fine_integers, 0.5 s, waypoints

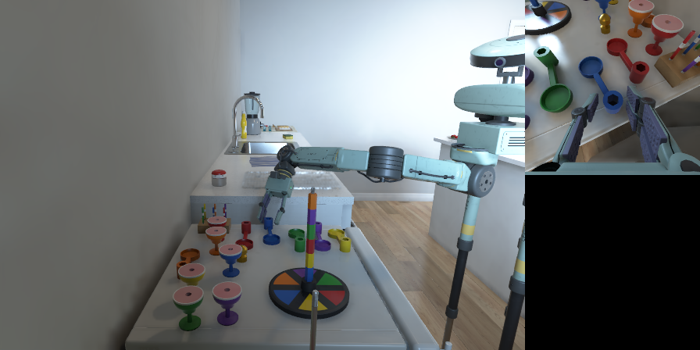R 886 19 886, 30 64 -71, 90 -43 0, 46. Base. Camera 920 1034 1292, -1 -97 -25, -100 1 0
88594,1863,88577,-21818,-13797,-9018,4596,0,0,0

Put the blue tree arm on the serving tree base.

88578,1848,88143,-21778,-13712,-9075,1894,-23,32,0
